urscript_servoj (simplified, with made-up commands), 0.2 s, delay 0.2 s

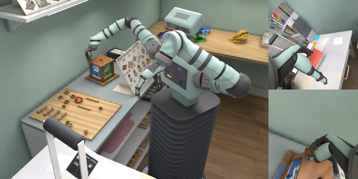R joints 65 116 -97 88 -123 59 -107, 280 -742 172, 0 1 -100, 7 -100 -1, 17, tips 11 24 105, 20 52 105, 5 55 105. L joints 114 80 -65 97 131 -113 82, 470 260 512, 0 0 -100, -100 0 0, 81, tips 13 10 103, 18 -89 104, 3 -90 105. Torso joints 307. Base. Camera 952 886 1036, -46 -69 -55, -83 55 0
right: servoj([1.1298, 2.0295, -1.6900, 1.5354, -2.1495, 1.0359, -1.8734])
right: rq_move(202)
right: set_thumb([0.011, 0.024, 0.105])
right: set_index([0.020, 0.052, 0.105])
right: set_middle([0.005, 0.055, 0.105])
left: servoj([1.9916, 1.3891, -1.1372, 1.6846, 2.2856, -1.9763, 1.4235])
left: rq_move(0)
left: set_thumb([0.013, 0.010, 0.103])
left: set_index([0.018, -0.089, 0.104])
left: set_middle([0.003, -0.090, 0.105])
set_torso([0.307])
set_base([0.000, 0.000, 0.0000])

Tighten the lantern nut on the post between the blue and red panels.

right: servoj([1.2277, 1.7852, -1.7082, 1.2268, -2.2294, 1.7000, -1.6043])
right: rq_move(251)
right: set_thumb([0.015, 0.040, 0.100])
right: set_index([0.019, 0.044, 0.103])
right: set_middle([0.005, 0.048, 0.102])
left: servoj([1.9881, 1.3915, -1.1367, 1.6891, 2.2839, -1.9727, 1.4233])
set_torso([0.309])
